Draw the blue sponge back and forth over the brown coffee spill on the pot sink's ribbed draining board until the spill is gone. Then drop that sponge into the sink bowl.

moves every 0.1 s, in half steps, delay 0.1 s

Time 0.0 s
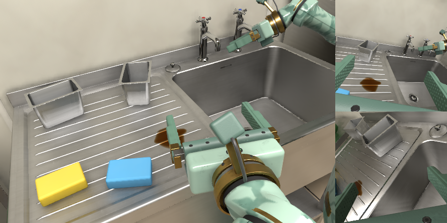C537 R546590445414549510527529592110e654598456 L513568329484508598599496516110e536621233

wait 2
R498500498
R493504495498498500500e491504503
R487506490496498501500e484512502
R482508487494496501500e479514503
R476510482494494499500e473512506
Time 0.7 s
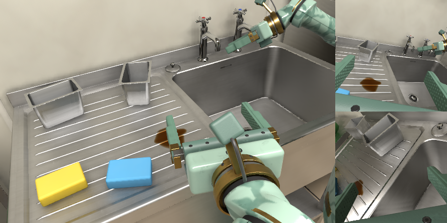C537 R544591444413549509526530592110e653599457 L513568329484508598599496516110e536621233

R473512478494494499500e467512507
R468512473496492499500e462512508
R464514468496490499500e458512510
R461512464496490499500e452510509
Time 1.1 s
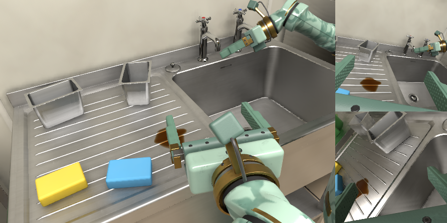C537 R538594439413550503522534591110e646601458 L513568329484508598599496516110e536621233

R460512460496490497500e448504510
R460512458498488498500 L502498498
R462514458503488496500e448496510
R464514456505488497500e450488511
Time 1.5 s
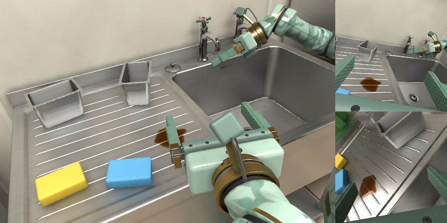C537 R530597431414551495516535592110e635602460 L513568329484508598599496516110e536621233

R466512458507488495500e452482511
R469512463507490495500e454480509
R475510468509490495500e458478508
R478512472509492495500e465476507
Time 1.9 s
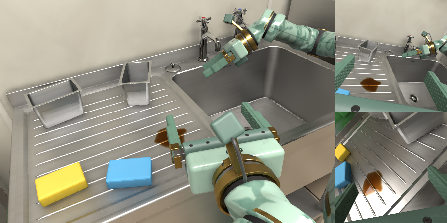C537 R522599423417555491510530595110e625599462 L514568329484508598599496516110e536621233

R481510479509494495500e469476505
R486508484509494495500e475478504
R490508488507496497500e481480503
R493506493507498497500e485484504
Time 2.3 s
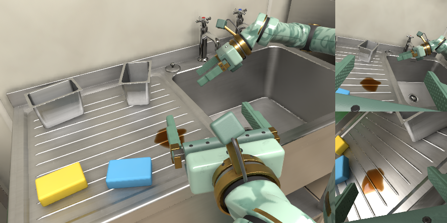C537 R518602418419558491506524597110e618594463 L514568329484508598599496516110e536621233

R495504495504498499500e490488502
hold
hold
hold
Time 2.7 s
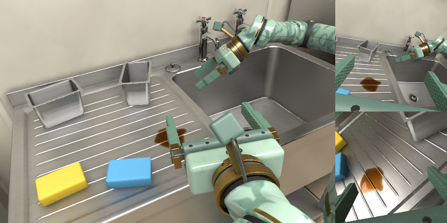C537 R516603417420559491505521598110e616592464 L513568329484508598599496516110e536621233

hold
hold
R498500498
R489502492
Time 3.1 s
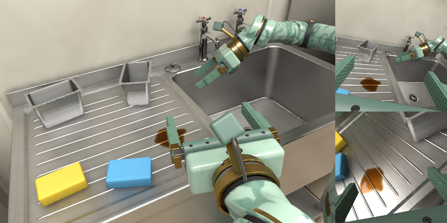C537 R517603417420559491505521598110e616592464 L513568329484508598599496516110e536621233

R474508482496500497500
R460514470495500495500
R446518455495498493500
R436522440497496493500e408520466
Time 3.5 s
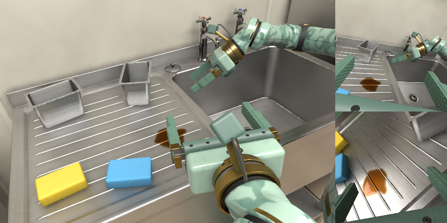C537 R512604414421560490505523597110e609595462 L514568329484508598599496516110e536621233

R428524424499496492500e397516456
R427524408501496490500e387512443
R430522390505494491500e383506428
R435518381509492491500e387498418
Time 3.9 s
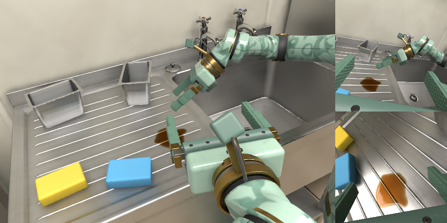C537 R497610399425565487504523597110e588599453 L514568329484508598599496516110e536621233

R446514379515492494500e396490411
R455510380517492496500e407482409
R464504387518492499500
R475500399518492501500
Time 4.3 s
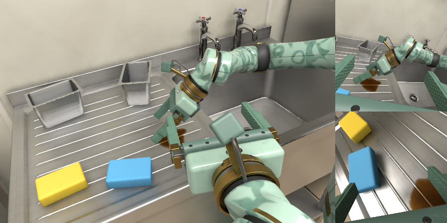C537 R485613374430570489499514599110e566597435 L513568329484508598599496516110e536621233

R484498417518494503500
R491498438514496502500
R496496461510498501500
R499498482
